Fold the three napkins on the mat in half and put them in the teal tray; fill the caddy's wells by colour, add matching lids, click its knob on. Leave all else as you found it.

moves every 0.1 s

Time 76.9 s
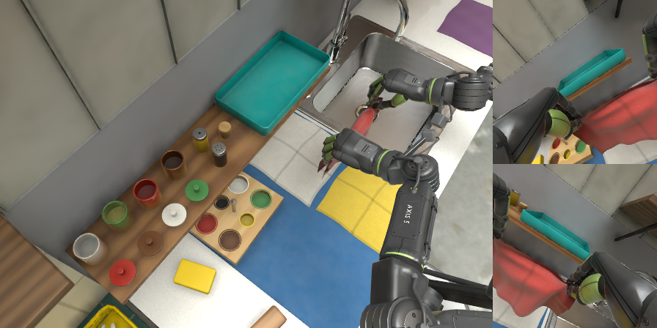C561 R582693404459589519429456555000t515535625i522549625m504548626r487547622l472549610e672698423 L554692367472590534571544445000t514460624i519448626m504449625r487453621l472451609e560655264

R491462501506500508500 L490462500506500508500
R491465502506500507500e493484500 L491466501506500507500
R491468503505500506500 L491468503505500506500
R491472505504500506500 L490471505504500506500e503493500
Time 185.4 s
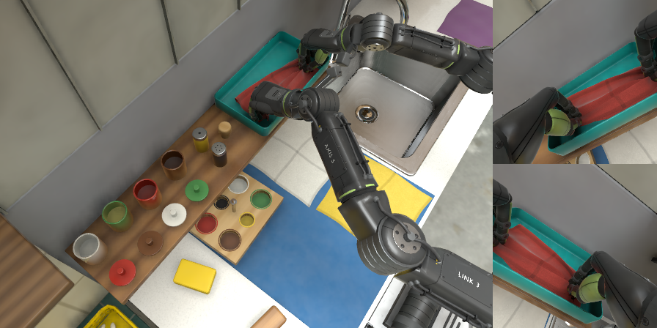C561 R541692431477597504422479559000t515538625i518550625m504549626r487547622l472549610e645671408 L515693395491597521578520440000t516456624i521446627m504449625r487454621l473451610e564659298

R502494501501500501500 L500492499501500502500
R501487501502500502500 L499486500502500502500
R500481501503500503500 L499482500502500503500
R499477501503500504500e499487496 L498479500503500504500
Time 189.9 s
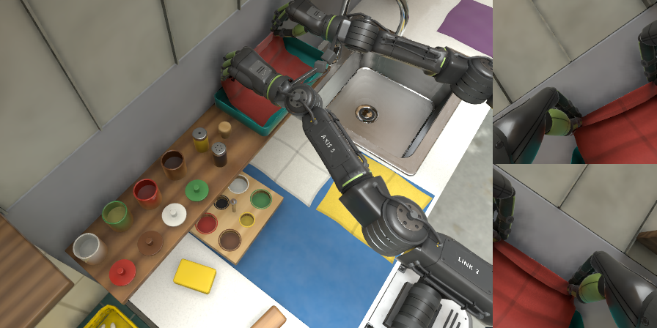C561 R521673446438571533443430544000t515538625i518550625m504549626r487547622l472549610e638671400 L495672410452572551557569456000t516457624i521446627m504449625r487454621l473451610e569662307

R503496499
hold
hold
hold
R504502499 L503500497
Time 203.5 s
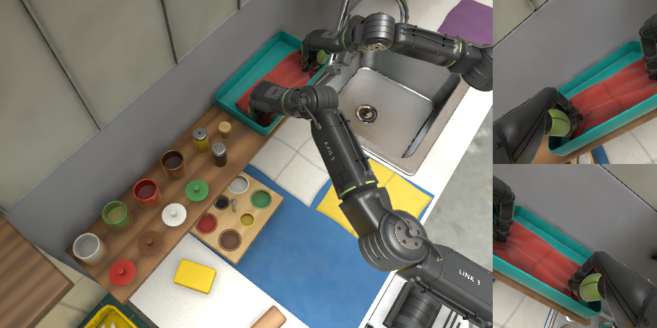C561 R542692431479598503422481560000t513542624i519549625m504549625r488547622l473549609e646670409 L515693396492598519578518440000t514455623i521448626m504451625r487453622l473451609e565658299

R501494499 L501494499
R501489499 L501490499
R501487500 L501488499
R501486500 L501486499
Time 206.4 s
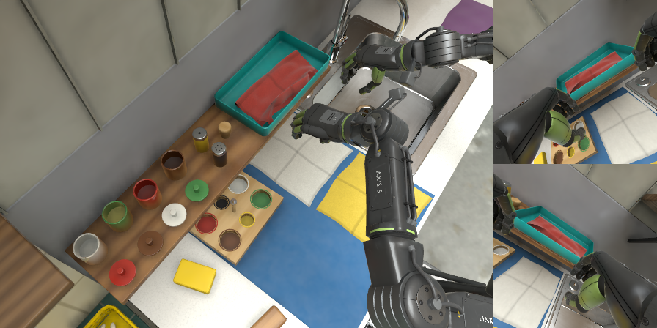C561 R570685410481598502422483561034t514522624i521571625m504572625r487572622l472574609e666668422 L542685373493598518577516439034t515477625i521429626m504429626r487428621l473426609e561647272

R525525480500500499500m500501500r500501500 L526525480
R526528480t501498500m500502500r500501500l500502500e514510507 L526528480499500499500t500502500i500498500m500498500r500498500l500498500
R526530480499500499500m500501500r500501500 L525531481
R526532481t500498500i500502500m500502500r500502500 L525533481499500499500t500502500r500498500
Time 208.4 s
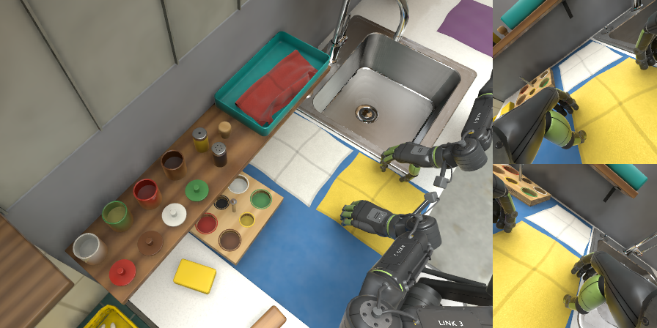C561 R611748379489599496422494562044t515517624i521576625m504576626r487577622l472578609e683701426 L582748343501599512579506438043t514482625i522424626m504424626r487423622l473421609e554675266

hold
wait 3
R499498500 L499498501
hold
R500499500
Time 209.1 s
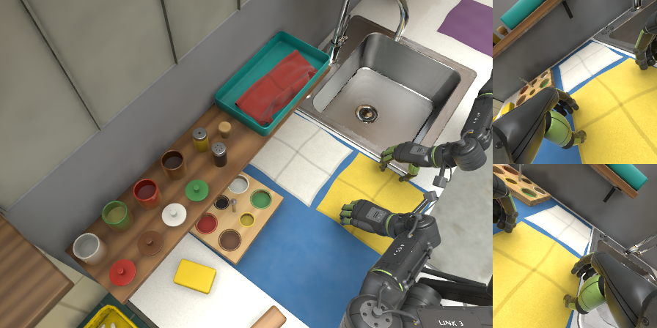C561 R610748380489599496422494562044t515517624i521576625m504576626r487577622l472578609e683701426 L581748343501599512578506438043t514482625i522424626m504424626r487423622l473421609e554675266

hold
hold
R502502499 L502502499
R502505498 L503505498
R503508498 L503508498
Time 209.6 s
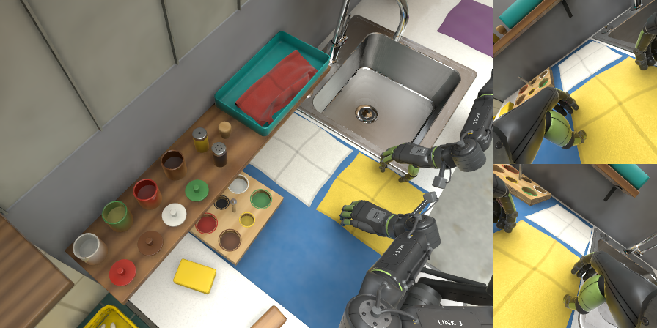C561 R610749379489599496422494562044t515517624i521576625m504576626r487577622l472578609e683702426 L582749343501599512578506438043t514482625i522424626m504424626r487423622l473421609e554676267

R503510498e501503499 L504510498
R503510498 L504511498
R503509498 L503509498
R502507498 L501506499
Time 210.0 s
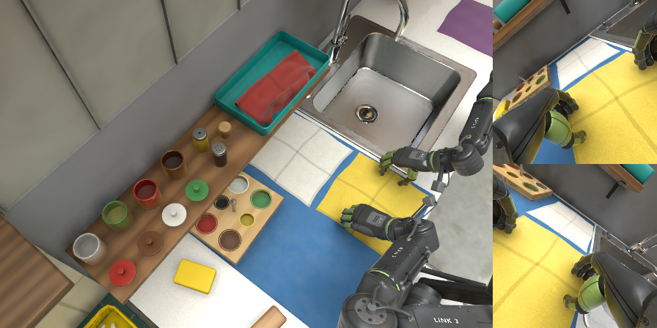C561 R611754379489599496422494562044t515517624i521576625m504576626r487577622l472578609e684703425 L583754342501599512578506438043t514482625i522424626m504424626r487423622l473421609e554680268

R501504499 L501505499
R501503500 L501504499
R501503500 L500503499
R501503500 L500503499
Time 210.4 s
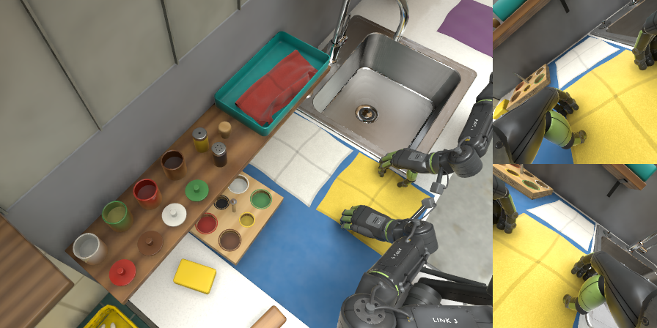C561 R612756379489599496422494562044t515517624i521576625m504576626r487577622l472578609e685704425 L583756342501599512578507438043t514482625i522424626m504424626r487423622l473421609e554681268

L500504500t501500500
R500504500
Rt500500501
L500504499500500500500t501500500
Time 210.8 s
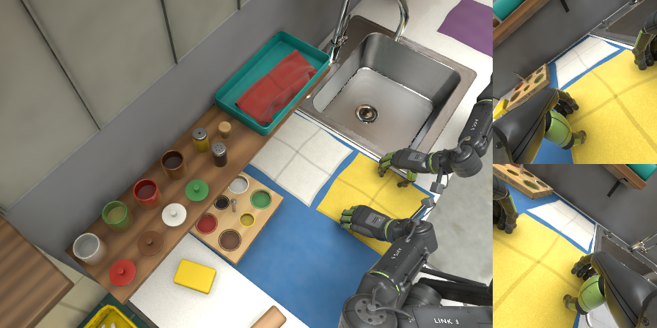C561 R612756379489599496422494562044t515517624i521576625m504576626r487577622l472578609e684704425 L583756342501599512578506438043t514483625i522424626m504424626r487423622l473421609e554681268

hold
Lt502500500
R501504500500500499500 L500503499500500499500
R501504500499500498500t500506500i500496500m500495500r500495500l500495500 L500503499499500499500t501495500i499506500m500506500r500505500l500504500
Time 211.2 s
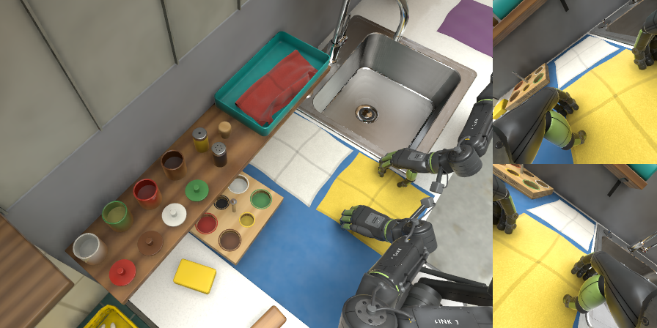C561 R612756379490599495422495562044t515517625i521576625m504576626r487577622l472578609e684704425 L583756342503599511578505438043t515482624i522424626m504424626r487423622l473421609e554681267

hold
R501503500i500496501m500495500r500495500l500495500 Li500506500m500506500r500505500l500504500
R501503500501500501500t500506500i500496501m500494500r500495500l500495500 Lt500495500i500506500m500506500r500505500l500505500
Ri500495500m500495500r500495500l500495500 Li500506500m500506500r500505500
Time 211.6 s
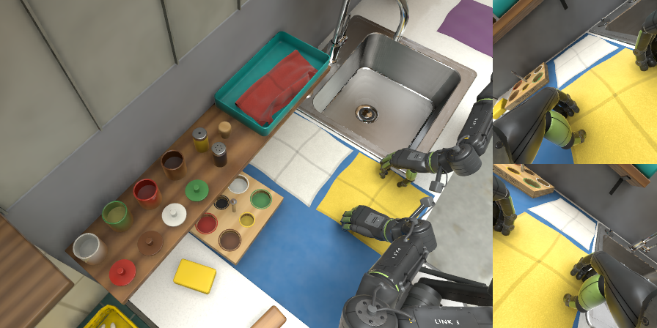C561 R612756378491599494421496562036t515519625i521571626m504570626r487570622l472572609e684704425 L583756342503599510578504438034t515481624i521432626m504432626r487430622l473427609e554680268

Rt500501500i500493500m500494500r500495500l501495500 Lt500495500i500506500m500506500r500505500l500505500
R500503501501500501500i500493500m500494500r500495500l501495500 L499502500501500501500t501500500i500506500m500506500r500505500l500505500
R500503501502500501500i500494500m500494500r500495500l500495500 L499502500501500502500i500506500m500506500r500505500l500505500
R501503500502500501500i500493500m500494500r500495500l500495500 Li500506500m500506500r500505500l500505500
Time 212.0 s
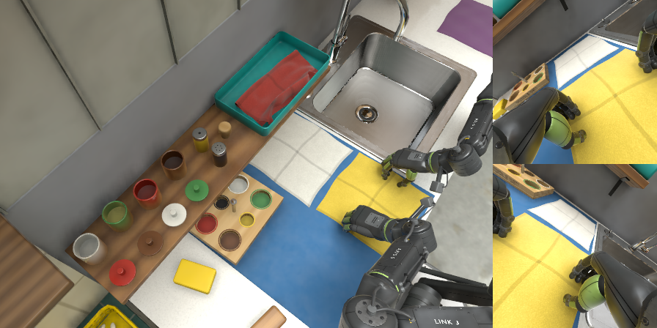C561 R612756379490599495421495561029t515518625i521562626m504562626r487564622l473565609e685704425 L583756342502599511578505438027t515482625i521440626m504440626r487436622l473433609e554681268

R501503500502501502500i500493500m500494500r500495500l500495500 L501503499501500501500t500498500i500507500m500506500r500505500l500505500
Ri500493500m500494500r500495500l500495500 L501503499502500502500i500507500m500506500r500505500l500506500
R501504500501500501500i500493499m500494499r500495500l500495500 Li500507499m500506499r500505500l500506500
R501504500502500502500i500493499m500494500r500494500l500495500 L500503499501500502500i500507498m500506499r500505500l500506500
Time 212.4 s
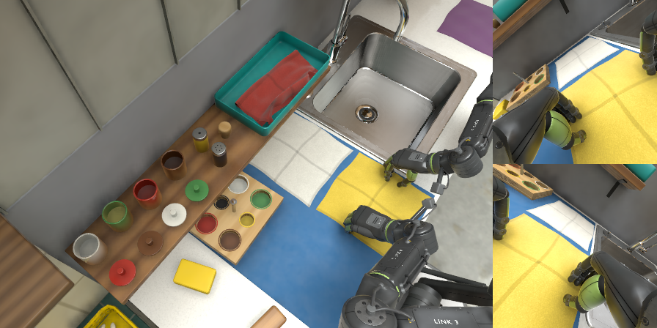C561 R612756379488599496422493562021t515518625i521554626m504555625r487557622l472559609e685705425 L583756342501599512578507438019t514482624i521448626m504447626r487442622l473440609e554681268

R501504500502500502500i500494499m500495500r500494500l500495500 L500503499502500502500i500505499m500506500r500505500l500506500
R501504500502500502500i500495499m500495500r500494500l500495500 L500504499502499503500t501491499i500502499m500501499r500509500l500509500
R500504500503500503500t500509499i499498499m500499499r500493500l500494500 L500504499502499503500t502482497i499506498m500502498
R500505500503500503500t501517497i499495498m500497498 L500504500502500503500t501493500i500501500m500502500e500504503
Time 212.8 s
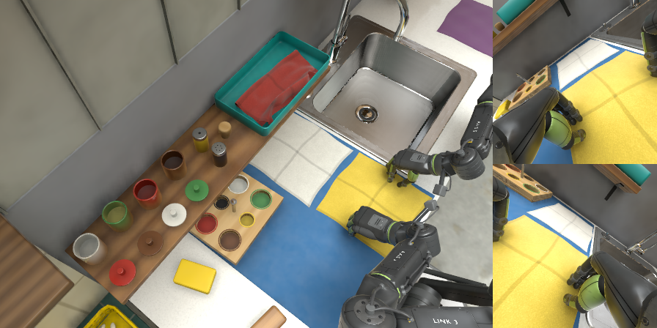C561 R612755378485599499422489561014t514519625i521547625m504549625r487550622l472552609e685705425 L584756342498599514578510438011t514479624i521454624m504452624r487451622l472450610e554683268

R500505501t501509500i500499500m500497500 Lt501488499i500501500m500502500e500502503
Rt502514498i500498499m500498500 Lt502482496i500506498m501505499
Rt501506500i501504501m500499501 Lt503474492i499511495m501506497
Rt501516497i500498499m500499499
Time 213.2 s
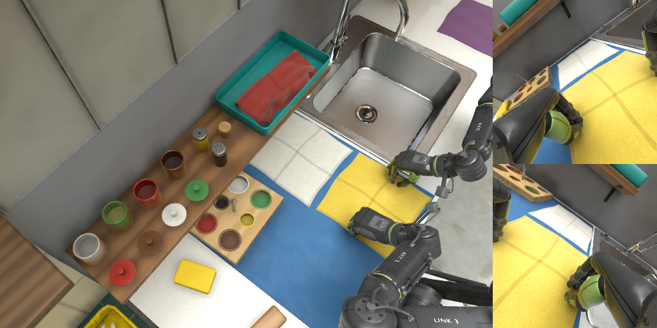C561 R612755378484599499422488561007t515523625i521544623m504547625r487547622l472549609e685706425 L584756342497599515578512438000t515465622i520456623m505457623r487453622l473451609e554683269

Rt502524494i499495498m501497498
Rt501508499i500502501m500500501 Lt503484495
Rt501507499i500503501m500499500
Rt502514496i499496498m500497499 Lt503483495
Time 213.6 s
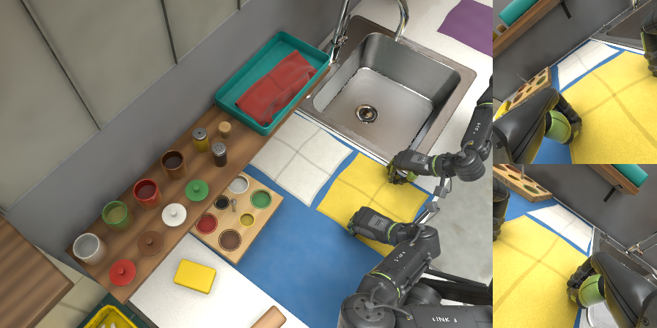C561 R612756378484599500422487561000t515533623i521545624m504545625r487547622l472549609e685706425 L584756342496599516578512438000t514465622i518456623m505457623r487453622l473451609e554683269

Rt503522492i499491496m501496497 Lt503483494
R500500500 L499500500
R500497499t502517494 L499497500
R501494499t502511496i497495498m499501500r500505501l499503501 L499494499t503487495i502506497m500498500r500496501l499497501
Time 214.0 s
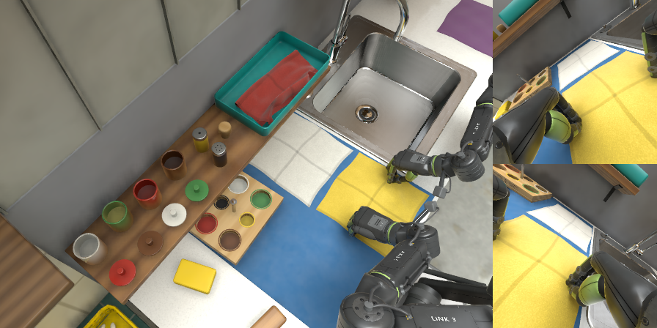C561 R611756379484599500422487561000t516540622i524545624m505543623r487546622l472549609e685706424 L583756342496599515578512439000t514464623i518456623m505457623r487453622l473451609e554683269

R502492499t500495500i498508501m500516503r499518502l497513502 L501492499t502502500i502493502m499485503r499485502l497486502
R502494499t499479502i498526502m499533504r499527501l499525501 L502494499t501517502i501473503m499471503r499477501l498473501
Rt500475502i499530501r500524499l501526499 Lt500522502i501468501m499468501r500477500l501474499
R500498500t500481502i499522500m500515499r501513498 Li501474500r501486499
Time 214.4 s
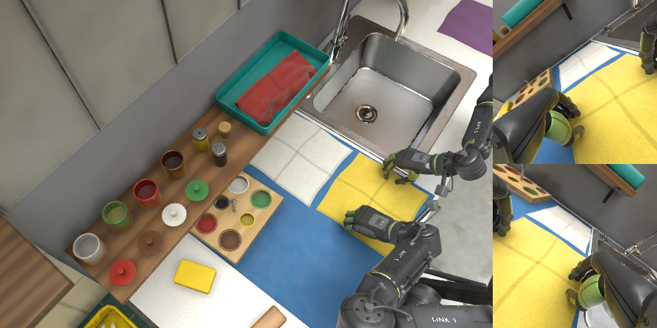C561 R612754379484599500422487561021t515528623i522561627m504567627r486568623l470568611e685706425 L583754342496599516578513438021t515473624i520439626m504436626r486435623l470431611e554682268

R500498500499500499500i499512498m500507498r501508499l502509498e498495501 L500499500499500499500i501488499r501490499l502492498
L500499500499500498500r501494499
R500499499499500498500i500503499m500504500r500503500 L500498499499500498500
R500499499498500498500 L500498499499500498500
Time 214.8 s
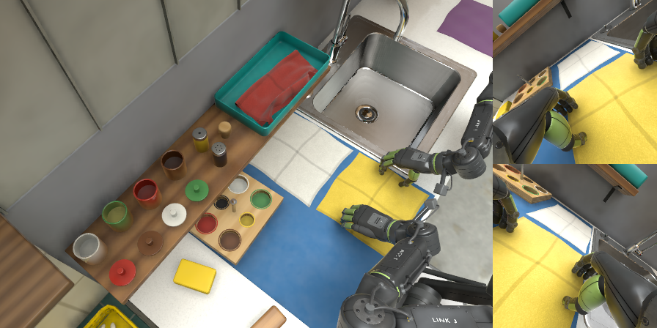C561 R612754379485599499422489561049t515514625i521578625m504578625r487579622l472581609e684704425 L583754342498599514578510438050t515485624i521421625m504421625r488421622l473419609e554681267

R500499500498500498500 L500499500498500498500
R501499500499500498500 L500499500498500498500
R501499500499500498500 L501499500498500498500
R500499500498500498500 L500499500499500498500
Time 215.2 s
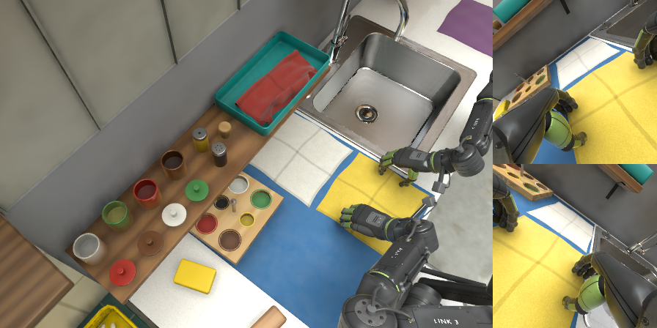C561 R612754379489599496422493562050t515514625i521579625m504579626r487580622l472582609e684703425 L583754342502599511578506438050t515485624i521421625m504420625r488421622l473418609e554680267

L500499500499500498500
R501499500499500499500
R501499499499500498500 L501499499499500499500
L501499499499500499500
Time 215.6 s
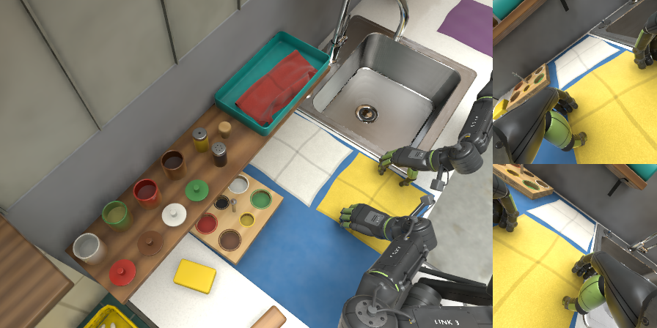C561 R612754379491599494421496562050t515514625i521579625m504579626r487580622l472582609e684703425 L583754342504599510578503438050t515485624i521421625m504420625r488421622l473418609e554679267

L500499500499500499500
R501500500 L500500500
R501501500 L501501500
R501503499 L501502499
